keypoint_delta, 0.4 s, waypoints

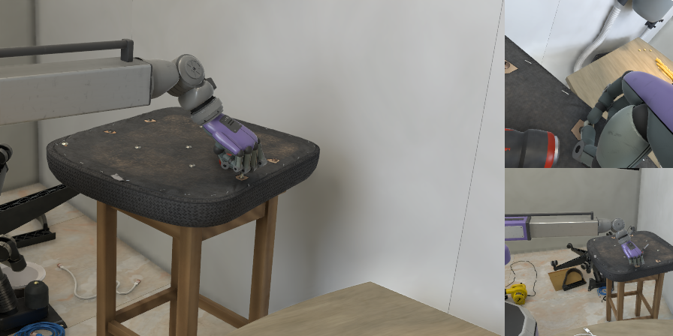R 17 576 1502, 7 98 17, 93 -1 -36, 0, tips 19 38 102, 19 57 102, 7 34 79, -8 30 72, -18 31 63. Camera 783, 2 35 94, 100 -7 0

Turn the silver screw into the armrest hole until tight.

R511500515476505450485505483t500495502i499505502m500500500r500500500l500500500
